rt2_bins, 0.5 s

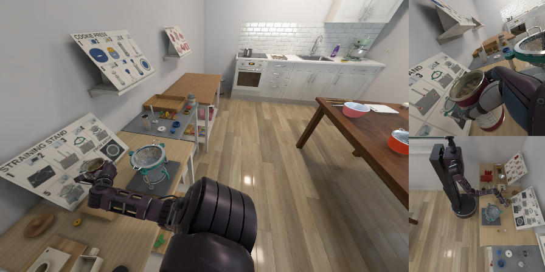R 620 -347 958, 92 -13 -38, -15 -99 -1, 70, tips 11 -1 105, 17 82 106, 2 80 105, -11 80 102, -23 77 91. Base. Head -77 40. Camera 70 -85 1473, 17 -74 -65, -98 -22 0

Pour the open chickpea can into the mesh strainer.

0 96 100 199 128 128 146 84 128 128 128 128 128 128 128 128 128 128 128 128 128 128 128 128 128 128 128 128
